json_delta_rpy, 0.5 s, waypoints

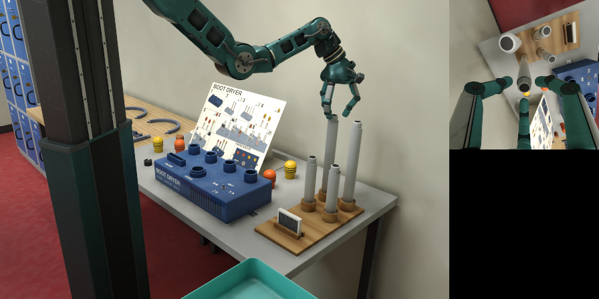R 435 434 310, 0 -1 -100, -95 -33 0, 46, tips 0 -32 152, 27 15 153, -27 15 153. Base. Camera 653 -725 676, -41 82 -39, 89 45 -1

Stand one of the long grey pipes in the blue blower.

{"arm": {"position": {"x": 0.6, "y": -0.8, "z": -46.4}, "rotation": {"roll": 0.4, "pitch": 0.2, "yaw": 0.0}, "grip": 0.10, "thumb": {"thumb_x": 0.0, "thumb_y": 9.9, "thumb_z": 0.0}, "index": {"index_x": -9.5, "index_y": -5.6, "index_z": 0.0}, "middle": {"middle_x": 9.5, "middle_y": -5.6, "middle_z": 0.0}}, "base": {"forward": 0.1, "left": 0.0, "turn_left": 0.0}}
